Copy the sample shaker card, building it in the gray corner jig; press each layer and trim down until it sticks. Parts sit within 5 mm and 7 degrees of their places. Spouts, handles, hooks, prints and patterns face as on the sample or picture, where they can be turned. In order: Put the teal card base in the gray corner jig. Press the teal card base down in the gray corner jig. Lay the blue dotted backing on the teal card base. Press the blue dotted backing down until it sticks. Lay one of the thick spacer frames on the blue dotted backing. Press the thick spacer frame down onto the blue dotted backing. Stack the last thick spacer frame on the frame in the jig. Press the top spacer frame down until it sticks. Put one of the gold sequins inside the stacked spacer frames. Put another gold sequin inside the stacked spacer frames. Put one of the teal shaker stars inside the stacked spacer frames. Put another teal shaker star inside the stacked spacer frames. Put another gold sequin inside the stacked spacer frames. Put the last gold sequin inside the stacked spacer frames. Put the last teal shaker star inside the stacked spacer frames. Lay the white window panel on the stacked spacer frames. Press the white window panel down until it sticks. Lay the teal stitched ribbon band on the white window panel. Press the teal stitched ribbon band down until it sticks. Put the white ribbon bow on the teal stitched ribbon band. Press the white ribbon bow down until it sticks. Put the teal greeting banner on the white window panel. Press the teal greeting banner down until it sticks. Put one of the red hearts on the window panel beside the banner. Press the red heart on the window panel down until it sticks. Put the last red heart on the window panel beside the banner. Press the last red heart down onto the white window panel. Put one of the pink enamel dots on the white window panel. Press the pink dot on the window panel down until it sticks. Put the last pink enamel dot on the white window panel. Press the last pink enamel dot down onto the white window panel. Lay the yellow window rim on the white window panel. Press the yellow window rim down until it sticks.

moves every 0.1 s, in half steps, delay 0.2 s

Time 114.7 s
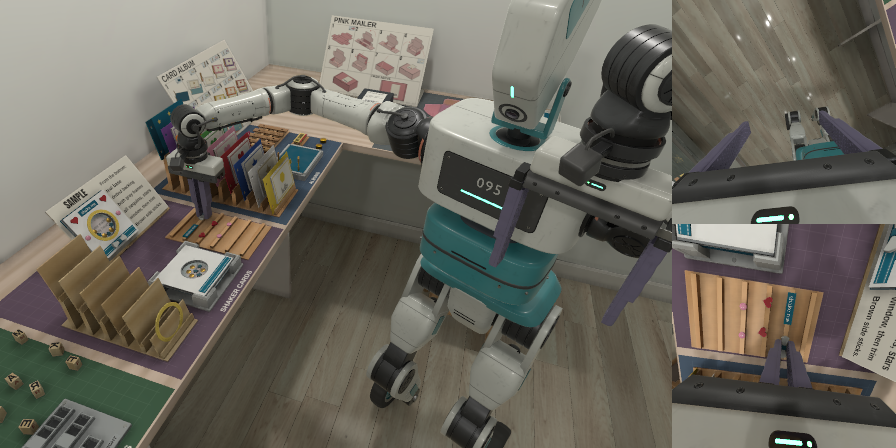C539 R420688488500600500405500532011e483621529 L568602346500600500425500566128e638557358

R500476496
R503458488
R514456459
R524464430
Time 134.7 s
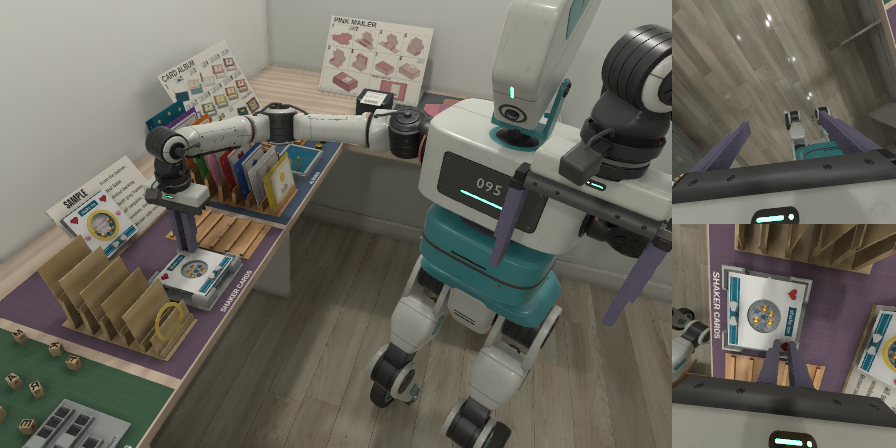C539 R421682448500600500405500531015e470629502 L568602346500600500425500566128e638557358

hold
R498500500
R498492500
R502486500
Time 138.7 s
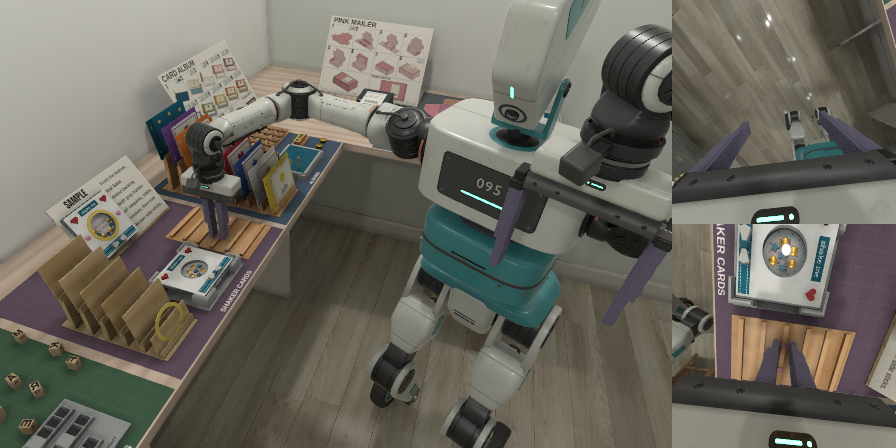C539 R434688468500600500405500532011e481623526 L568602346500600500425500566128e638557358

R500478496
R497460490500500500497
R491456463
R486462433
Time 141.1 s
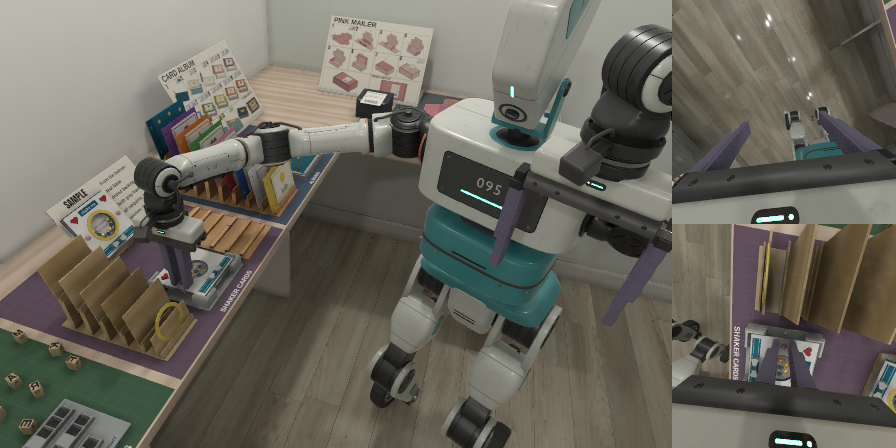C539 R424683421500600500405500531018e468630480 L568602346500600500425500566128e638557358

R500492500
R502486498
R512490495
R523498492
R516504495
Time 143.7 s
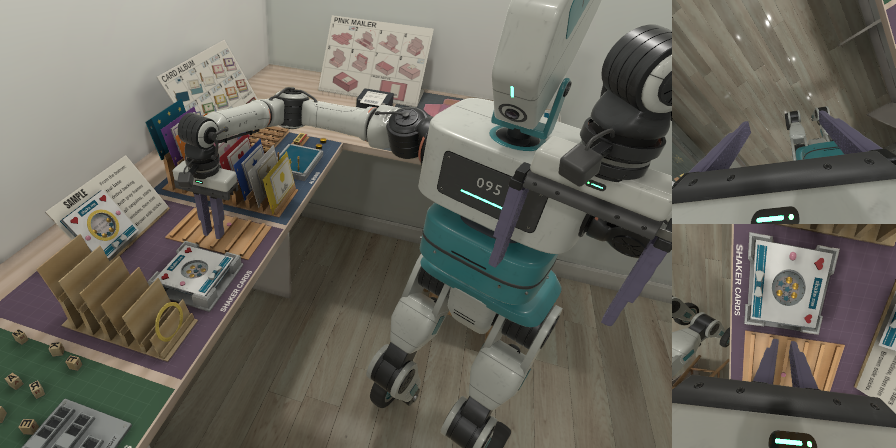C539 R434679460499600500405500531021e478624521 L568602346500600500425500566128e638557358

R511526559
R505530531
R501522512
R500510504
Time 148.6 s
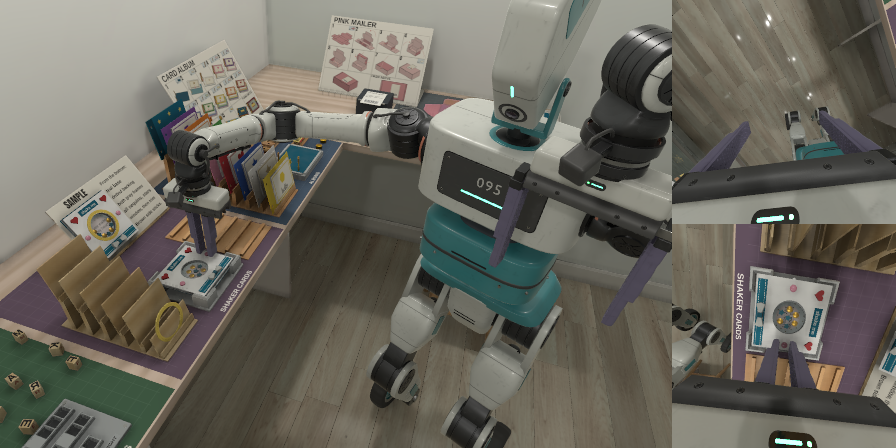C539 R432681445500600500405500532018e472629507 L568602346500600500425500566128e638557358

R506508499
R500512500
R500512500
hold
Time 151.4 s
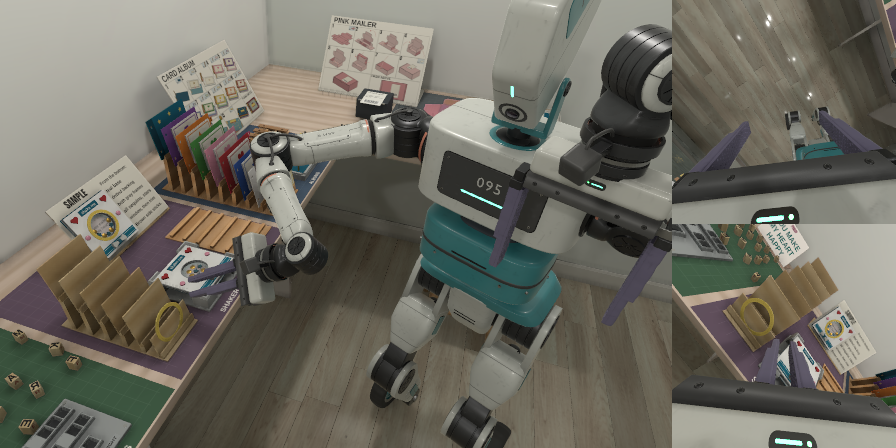C539 R433673408414548516483442580018e469631471 L568602346500600500425500566128e638557358

R491502465495518530500e530478410
R493500469496516524500e533490423
R496502478496512518500e527498446
R499502488497506512500e517498469
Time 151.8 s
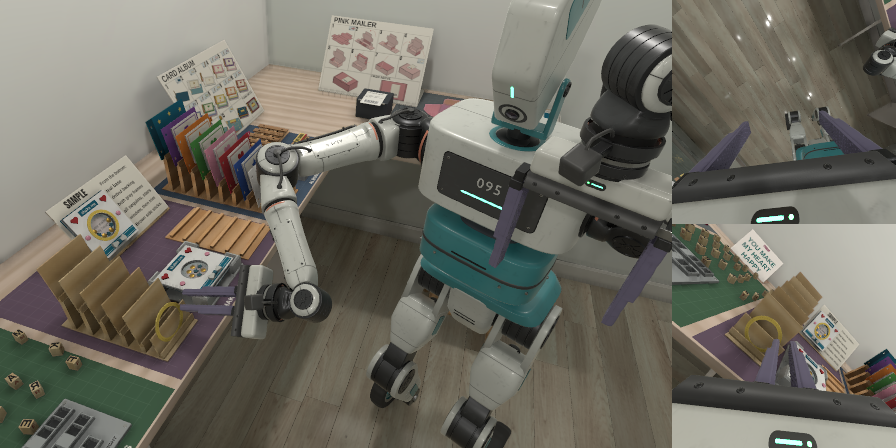C539 R431674400408527527508444583018e474627451 L568602346500600500425500566128e638557358

R499502494e507496487
Re503492494
R500502500500500500500
hold
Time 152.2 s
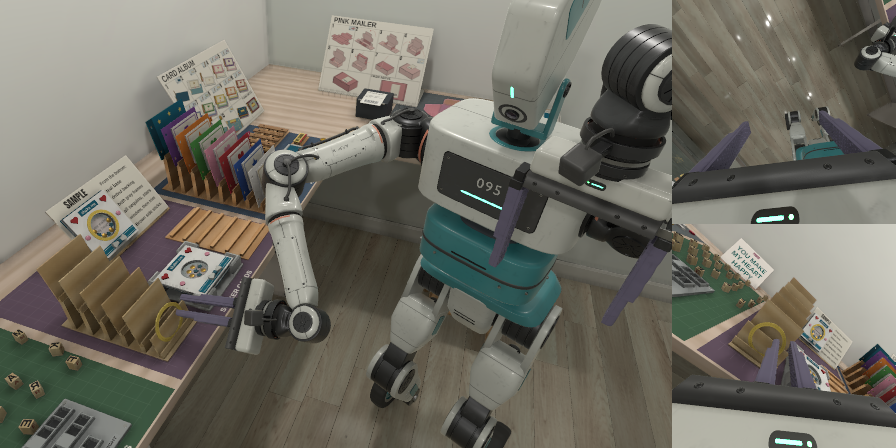C539 R431674398407521531516447583018e478627443 L567602346500600500425500566128e638557358

hold
R492502503
R484504505e498492504
R479504506e498488502
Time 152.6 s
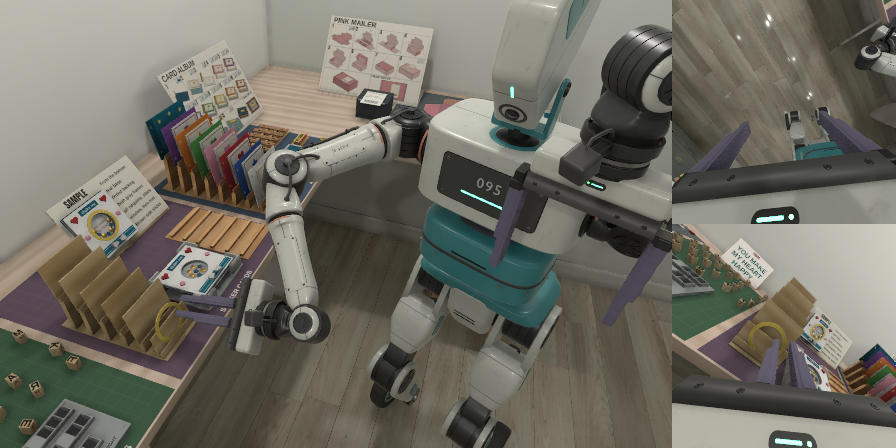C539 R431674398407520531516447583018e478626442 L568602346500600500425500566128e638557358

R481504506e498486504
hold
R496500502
R498500500
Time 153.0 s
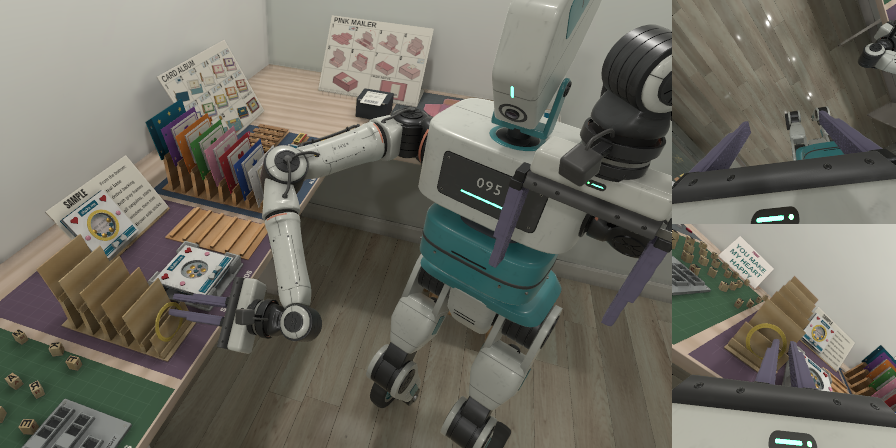C539 R427675399407520531516447583018e478624443 L568602346500600500425500566128e638557358

R498500500500500500489
hold
hold
hold
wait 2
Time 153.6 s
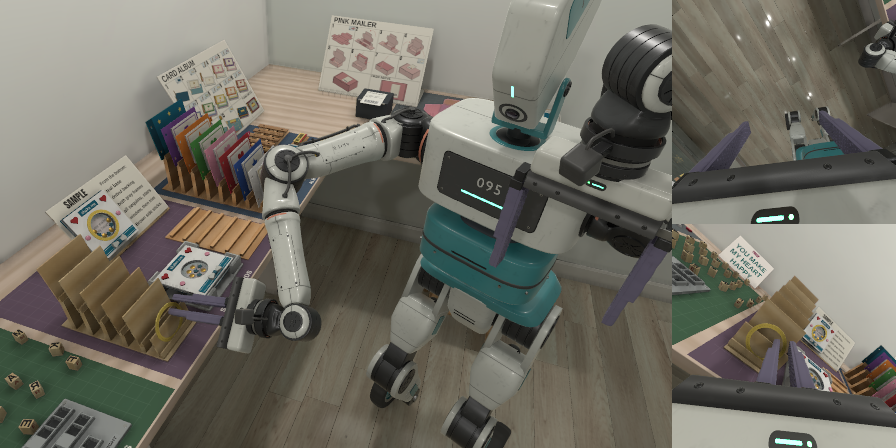C539 R427675399407521531516447583010e478624443 L568602346500600500425500566128e638557358

R500490502500500498497
R499474506498500496500e493466507
R503466516495500488500e490438519
R507476531492500475500e482432541
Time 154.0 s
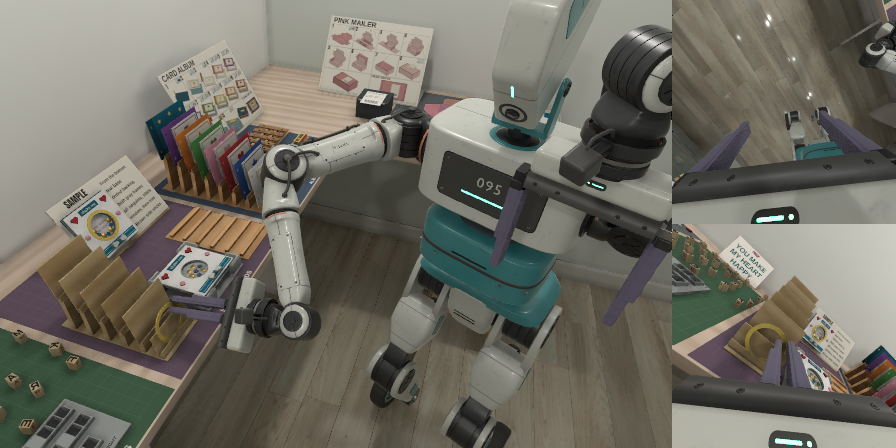C539 R427674399407521531515447583010e478623443 L568602346500600500425500566128e638557358

R509486541489500467500
R508492543489500465500
R507496541489502465500
R503500538489502465500
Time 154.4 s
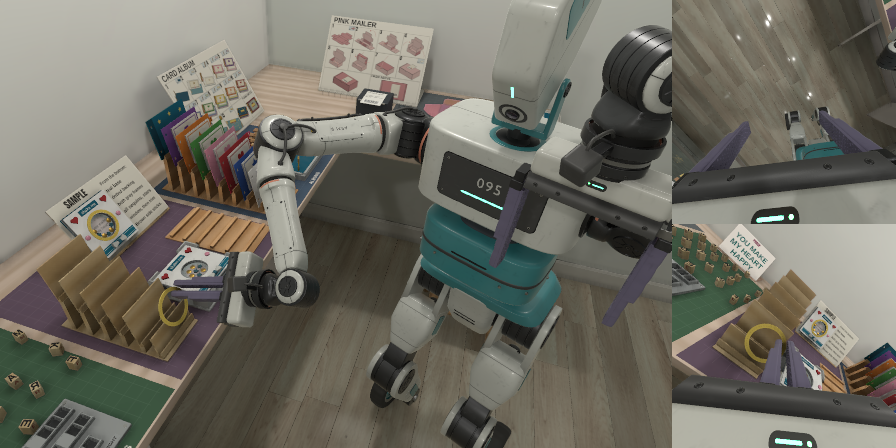C539 R428669405412538529507450586010e474611452 L568602346500600500425500566128e638557358

R501506538489500465500
R499510540489500465500
R497512540489502465500
R495514538489502465500
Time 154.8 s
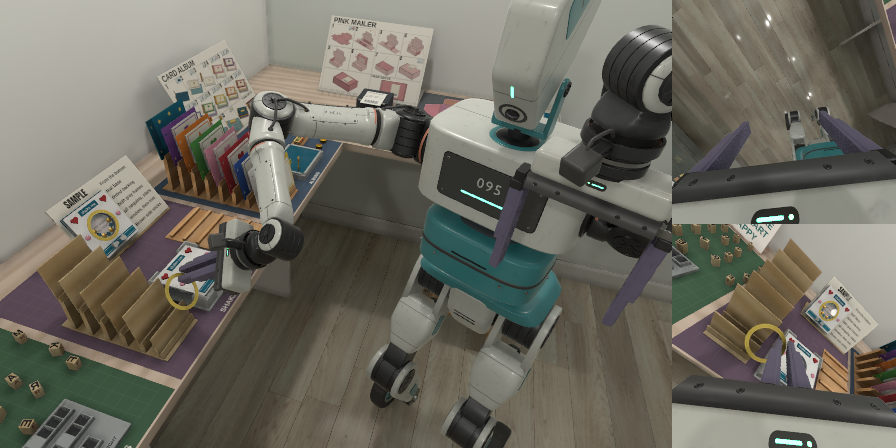C539 R429669414425562524494457590010e470607469 L568602346500600500425500566128e638557358

R495514538489500465500
R495516538489500465500
R495516538487500465500
R495516538487500465500
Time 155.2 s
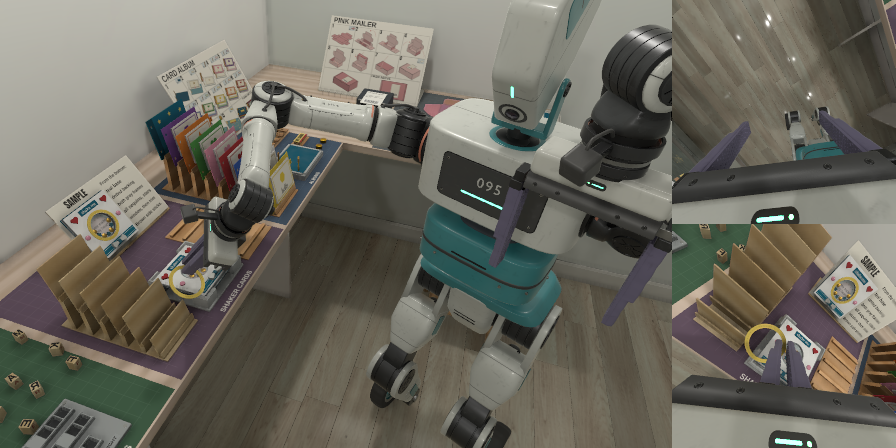C539 R428672423445581518484468594010e468608485 L568602346500600500425500566128e638557358

R495514540489500465500
R495514538489500465500
R495516538489500465500
R495516538489500465500
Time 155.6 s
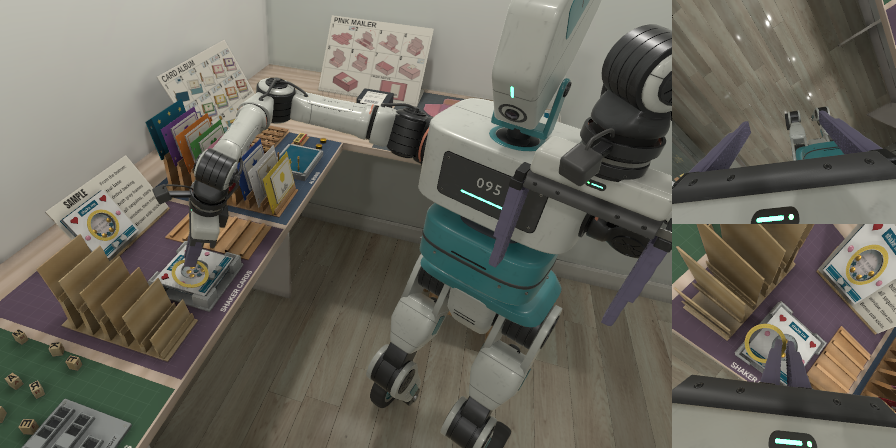C539 R427675431469595510478482596010e469610496 L568602346500600500425500566128e638557358

R497518534490500471500
R498524528494500479500
R498522518497500488500
R499512506499500494500
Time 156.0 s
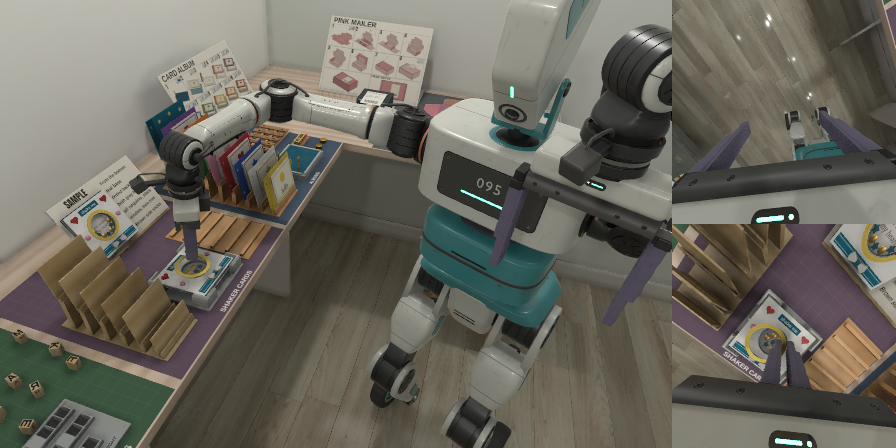C539 R426678439494600502475497597010e470613501 L568602346500600500425500566128e638557358

hold
hold
R500504500
R500510500
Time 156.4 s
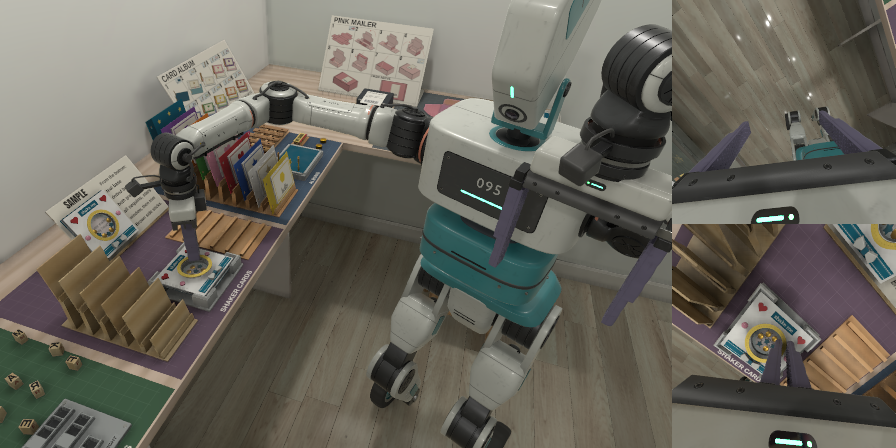C539 R426682441500600500475500597010e470614502 L568602346500600500425500566128e638557358

R500510500
R500506500500500500507
hold
hold
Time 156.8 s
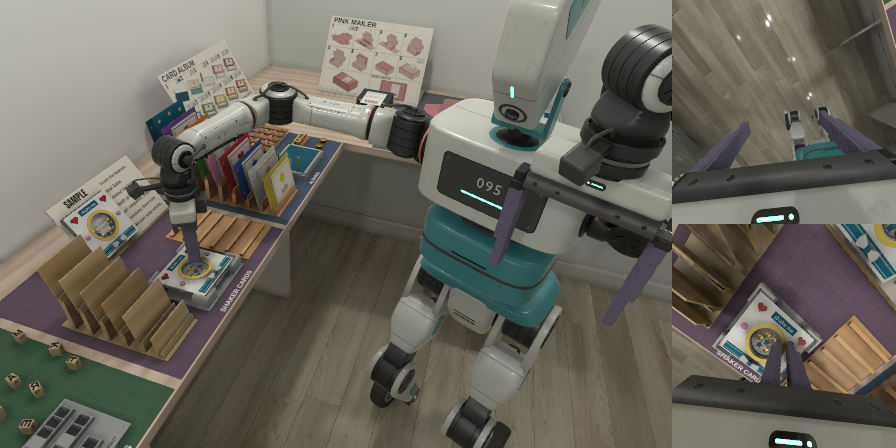C539 R426683441500600500475500597010e470615502 L568602346500600500425500566128e638557358

hold
hold
hold
hold
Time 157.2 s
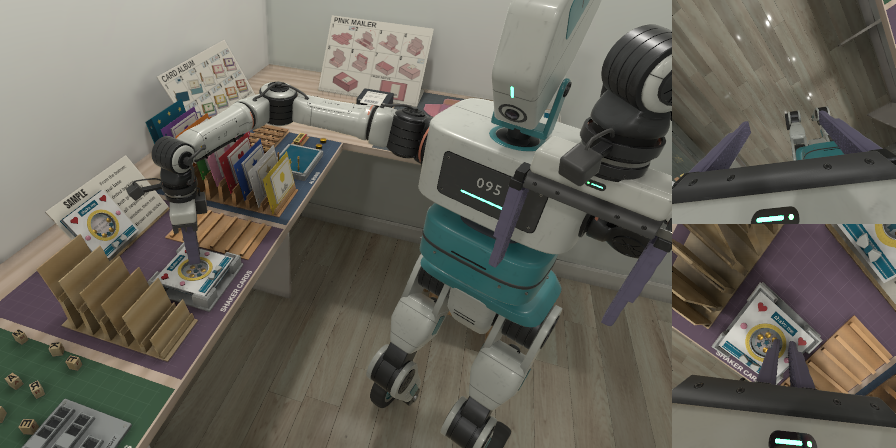C539 R426683441500600500475500597017e470615502 L568602346500600500425500566128e638557358

R500494500
R500490498
R503492490
R506500482
R503504484
R501508494
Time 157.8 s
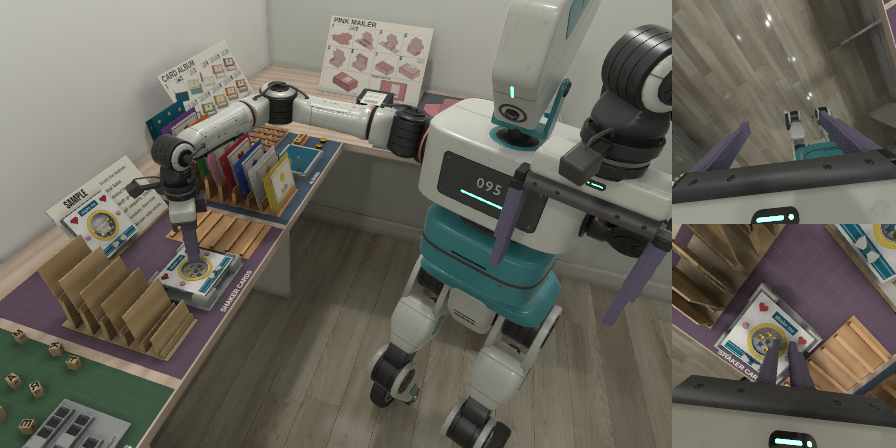C539 R426682440500600500475500597017e470614501 L568602346500600500425500566128e638557358

R500512500
R500512502
R500512502
hold
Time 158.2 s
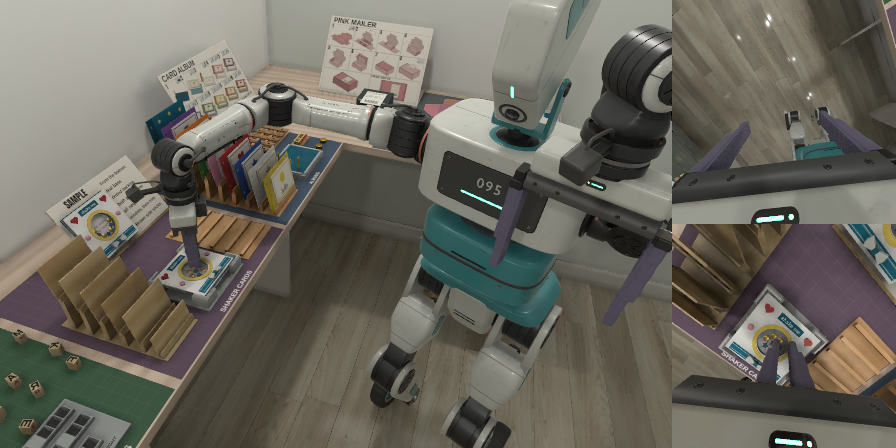C539 R426683438500600500475500597017e470615500 L568602346500600500425500566128e638557358

hold
R500498502
R502484502500500500540
R506468501500500500540
R514458501500500500540
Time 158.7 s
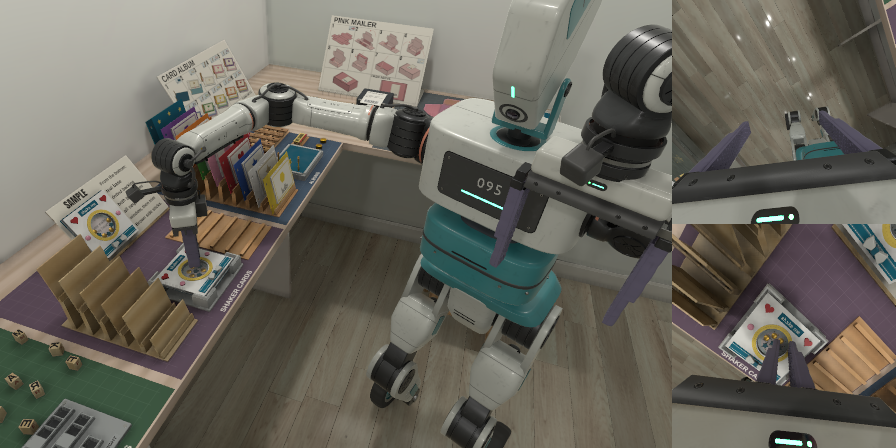C539 R426683438500600500475500597017e470615500 L568602346500600500425500566128e638557358

R522442500500500500540
R528428502500500500520
R532418503
R534418503
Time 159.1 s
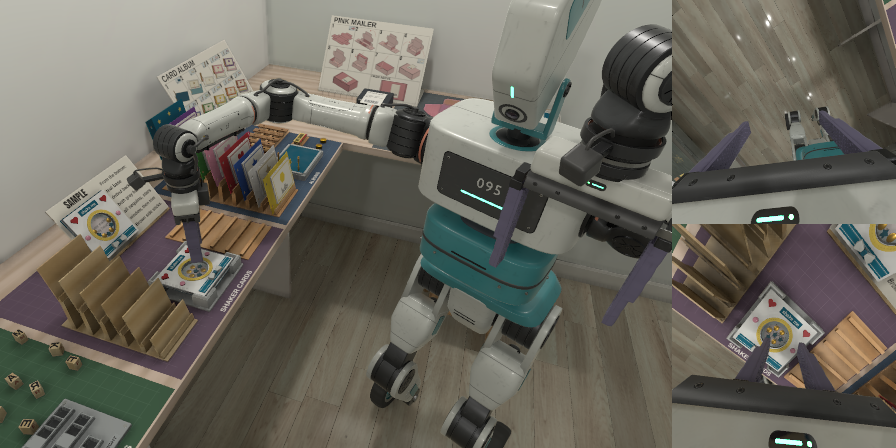C539 R429674439500600500475500597057e470612501 L568602346500600500425500566128e638557358

R532418501e504468498
R530424501
R524442502
R514464501
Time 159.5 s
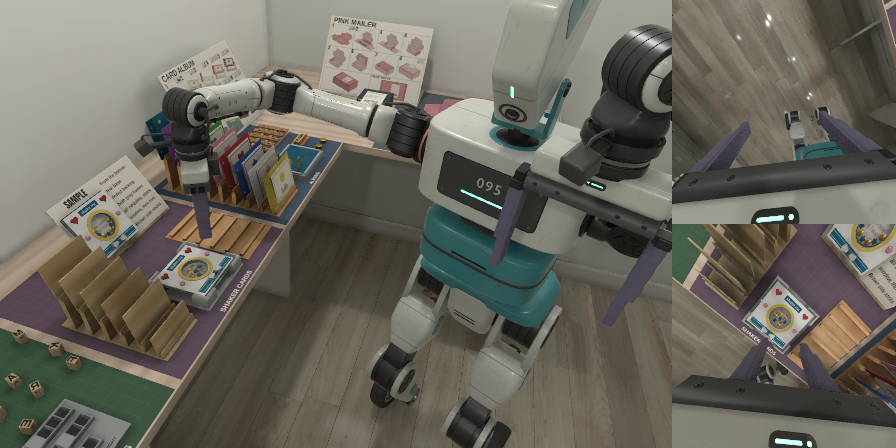C539 R436656439500600500475500597060e471607503 L568602346500600500425500566128e638557358

R506482501
R504492500
hold
hold
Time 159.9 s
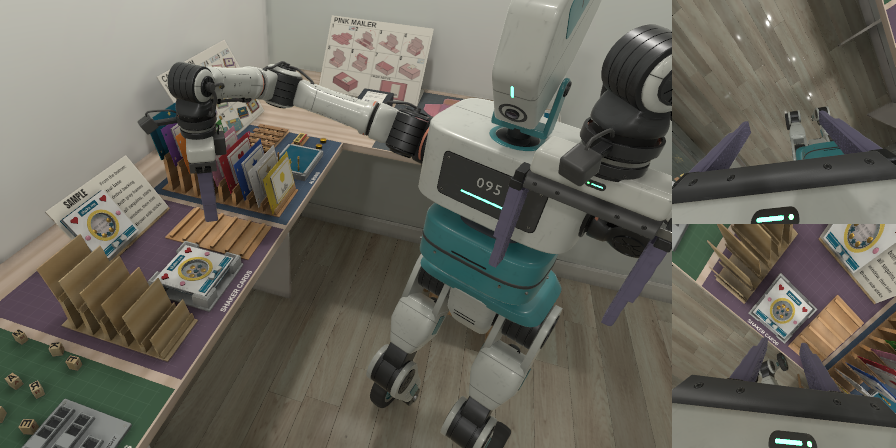C539 R440646439500600500475500597060e472604503 L568602346500600500425500566128e638557358

hold
hold
hold
hold
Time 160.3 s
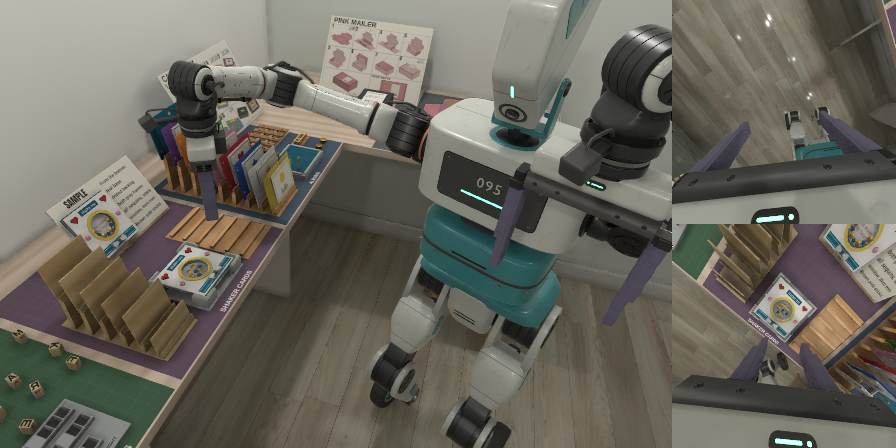C539 R440646439500600500475500597060e472604503 L568602346500600500425500566128e638557358

hold
hold
hold
hold
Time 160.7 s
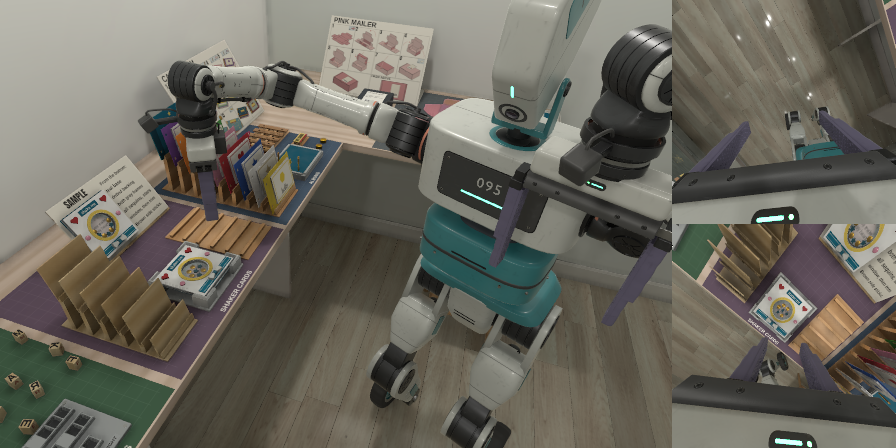C539 R440646439500600500475500597060e472604503 L568602346500600500425500566128e638557358

done
